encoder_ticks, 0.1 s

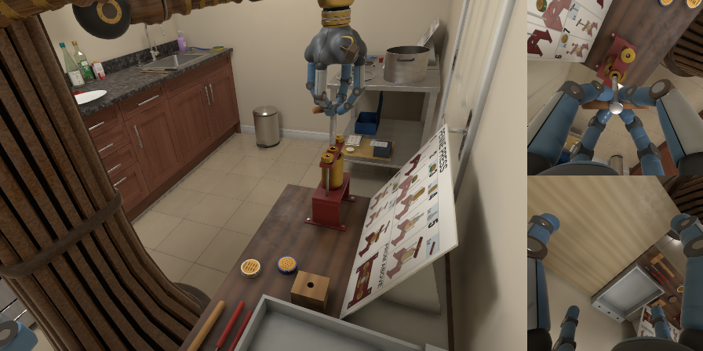R joints -34 99 85 119 79 90 5, 550 -435 368, 0 0 -100, 0 100 0, 195, tips 0 -110 179, 109 0 179, 0 109 179, -109 0 179. L joints 64 93 -88 111 -87 90 -57, 633 353 319, 0 0 -100, -25 -97 0, 19, tips 0 20 176, 19 1 176, -2 -19 176, -19 -1 176. Torso joints 432. Camera 809 -354 590, -41 74 -53, 90 43 -10
1661,3180,3015,3399,2952,3069,2103,195,0,-110,179,109,0,179,0,109,179,-109,0,179,2777,3109,1048,3308,1064,3076,1395,19,0,20,176,19,1,176,-2,-19,176,-19,-1,176,432

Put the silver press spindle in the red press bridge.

1661,3180,3015,3400,2952,3069,2103,195,0,-110,179,109,0,179,0,109,179,-109,0,179,2779,3106,1043,3310,1059,3073,1394,3,-1,6,168,1,-13,165,10,0,165,-1,13,165,432
